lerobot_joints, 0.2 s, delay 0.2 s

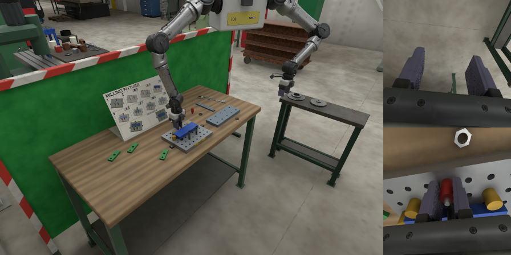R joints 44 59 -122 81 50 -20 28, 251 -470 932, 0 1 -100, -51 86 0, 19. L joints 28 58 -88 115 34 -62 97, 249 280 1040, 0 0 -100, -44 90 0, 62. Torso joints 727. Base. Camera 1416 -746 1739, -79 25 -57, 30 95 -1
{"right_j1.pos": 44.3, "right_j2.pos": 58.5, "right_j3.pos": -121.9, "right_j4.pos": 80.7, "right_j5.pos": 50.4, "right_j6.pos": -20.2, "right_j7.pos": 27.7, "right_grip.pos": 20, "left_j1.pos": 27.6, "left_j2.pos": 58.3, "left_j3.pos": -87.7, "left_j4.pos": 115.3, "left_j5.pos": 34.0, "left_j6.pos": -62.2, "left_j7.pos": 97.0, "left_grip.pos": 66, "t1.pos": 726.7, "forward.pos": 0.0, "left.pos": 0.0, "turn_left.pos": 0.0}

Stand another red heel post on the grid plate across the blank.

{"right_j1.pos": 44.2, "right_j2.pos": 58.5, "right_j3.pos": -121.9, "right_j4.pos": 80.5, "right_j5.pos": 50.4, "right_j6.pos": -20.2, "right_j7.pos": 27.7, "right_grip.pos": 36, "left_j1.pos": 27.6, "left_j2.pos": 58.3, "left_j3.pos": -87.7, "left_j4.pos": 115.3, "left_j5.pos": 34.0, "left_j6.pos": -62.2, "left_j7.pos": 97.0, "left_grip.pos": 66, "t1.pos": 726.7, "forward.pos": 0.1, "left.pos": -0.1, "turn_left.pos": 0.0}
